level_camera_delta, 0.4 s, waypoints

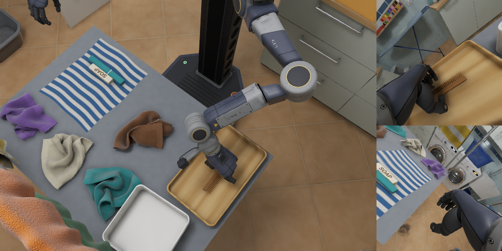R -504 966 830, 0 100 1, -47 0 -88, 50, tips 15 15 125, 21 79 125, 4 79 125, -12 80 122, -27 82 109. L 104 1070 259, -1 100 1, -78 -1 63, 25, tips 16 -19 107, 16 -74 108, 6 -43 74, -10 -40 66, -21 -39 60. Base. Camera 1099, 0 93 37, 100 0 0

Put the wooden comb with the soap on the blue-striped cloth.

R500500500500500500499t500500500i500500500m500500501r500500500 L500506500500501499501t500501500i500499500m500500500r500500501l500500500 B500500500
